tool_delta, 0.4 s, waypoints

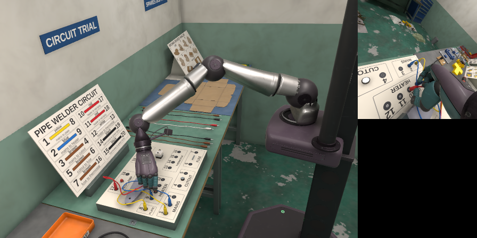R -142 737 792, 0 100 -1, 22 -1 -98, 7, tips 17 31 106, 18 63 108, 6 43 75, -10 40 67, -22 39 60. Base. Camera 1591, -3 50 87, 100 7 0

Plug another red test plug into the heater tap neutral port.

R497499502500500500493t500503500i501492500m500500500r500500500l500500500 B500500500
